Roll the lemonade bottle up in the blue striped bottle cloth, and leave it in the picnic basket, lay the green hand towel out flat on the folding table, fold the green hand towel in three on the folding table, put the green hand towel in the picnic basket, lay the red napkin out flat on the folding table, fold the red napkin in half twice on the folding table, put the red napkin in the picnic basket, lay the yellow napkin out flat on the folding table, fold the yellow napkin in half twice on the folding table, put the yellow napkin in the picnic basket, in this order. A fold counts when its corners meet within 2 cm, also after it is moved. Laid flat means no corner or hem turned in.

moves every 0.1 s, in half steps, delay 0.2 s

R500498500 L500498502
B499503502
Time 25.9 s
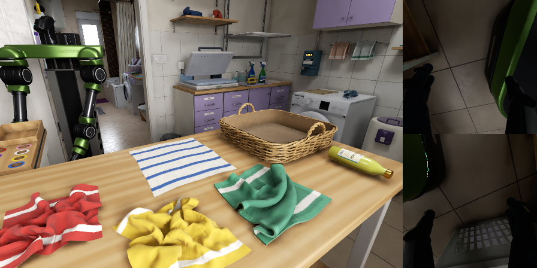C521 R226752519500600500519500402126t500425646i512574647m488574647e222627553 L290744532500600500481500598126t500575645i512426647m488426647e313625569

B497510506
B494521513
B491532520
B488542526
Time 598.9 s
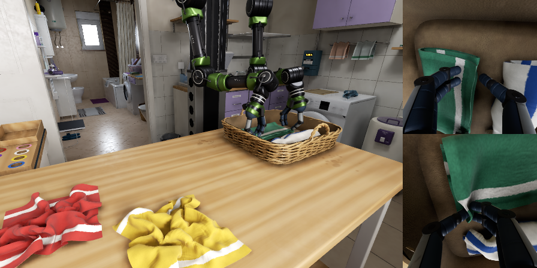C521 R564590468512599506586486549000t500492642i512508644m488508644e506533529 L611587493490598518549520415032t500525646i512476647m488476647e589534583

R498506502503500495500 L493504495
R498506502503500493500 L493504497
R498508502503500493500 L493506497
R498508502503500493500 L493506497
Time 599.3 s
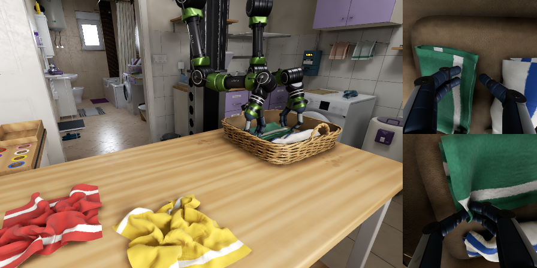C521 R563591468515599508586483548000t500492642i512508644m488508644e505533529 L610588492490598517549519415032t500525646i512476647m488476647e589534583

R498508502503500493500 L493506497
R498506502 L494504499
hold
hold
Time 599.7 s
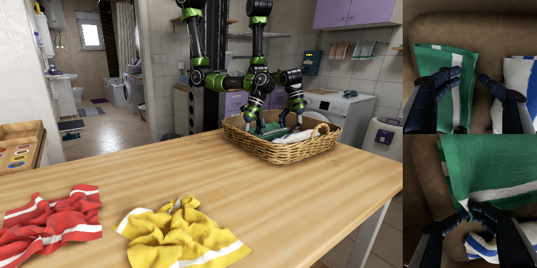C521 R563592468518598510585479548000t500492642i512508644m488508644e504533530 L609589492490598517549519415032t500525646i512476647m488476647e589534582

hold
Rt500497504i500506502m500506502
Ri500515503m500515503
Ri500521505m500521505
Ri500521504m500521504
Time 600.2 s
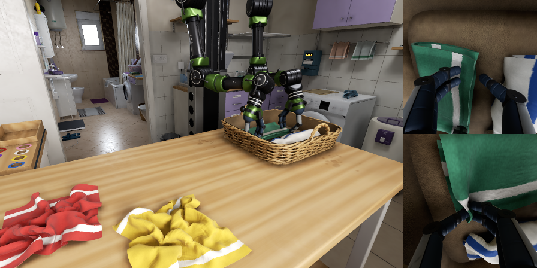C521 R563593468519598510585478548002t500492643i512511645m488511645e504534530 L609590492490598517549519415032t500525646i512476647m488476647e589534582

Ri500522503m500522503
Ri500522501m500522501
Ri500522499m500522499
Ri500522498m500522498
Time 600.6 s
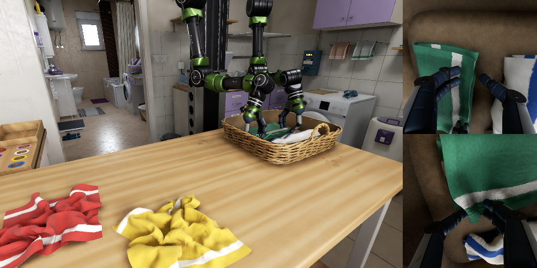C521 R563593468519598510585478548028t500490645i512536650m488535650e504534530 L609590492490598517549519415032t500525646i512476647m488476647e589534582

R498500502i500517498m500517498
Ri500512499m500512499
Ri500509499m500509499
Ri500508499m500508499
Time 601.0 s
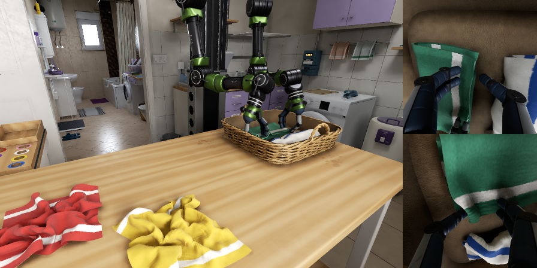C521 R563593468519598510585478548052t500490645i512560649m488560649e504534530 L609590492490598517549519415032t500525646i512476647m488476647e589534582

Ri500508499m500508499
Ri500507499m500507499
Ri500505499m500506499
Ri500503499
